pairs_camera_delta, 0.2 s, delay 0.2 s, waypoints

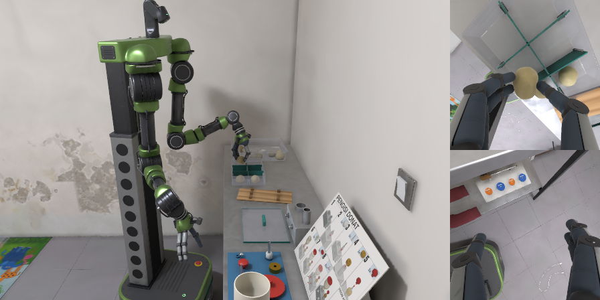R -132 404 1391, 26 97 0, -37 10 -92, 126, tips 0 -75 146, 12 74 147, -12 74 147. L 92 45 2005, -3 93 36, 73 27 -63, 35, tips 0 28 146, 12 -24 147, -12 -25 147. Base. Camera 1672, -1 -93 -36

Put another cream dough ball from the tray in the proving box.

R: position x=+0 y=-1 z=+0 rotation rx=+0.2 ry=-0.4 rz=+0.4 index index_x=+0 index_y=+0 index_z=+0 middle middle_x=+0 middle_y=+0 middle_z=+0 | L: position x=-1 y=+9 z=+1 rotation rx=-0.4 ry=+0.0 rz=+0.4 grip=-4 thumb thumb_x=+0 thumb_y=-2 thumb_z=+0 index index_x=+0 index_y=+1 index_z=+0 middle middle_x=+0 middle_y=+2 middle_z=-1 | base forward=+0 left=+0 turn_left=+0.0
